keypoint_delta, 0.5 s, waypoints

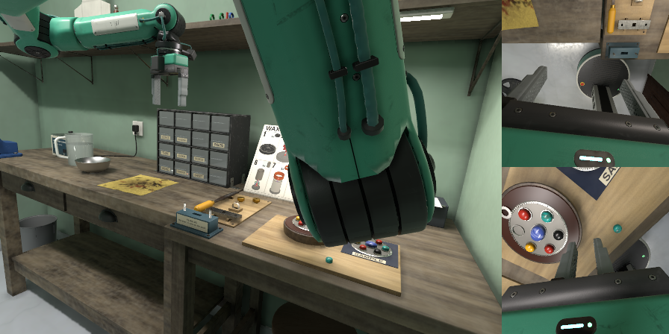R 175 241 591, 0 100 1, 31 1 -95, 25. L -234 -11 790, 0 100 0, 78 0 -62, 110. Base. Camera 318, 1 20 98, 100 -7 0

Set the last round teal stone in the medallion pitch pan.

R518533441490499495508499504 L500500500 B500500500
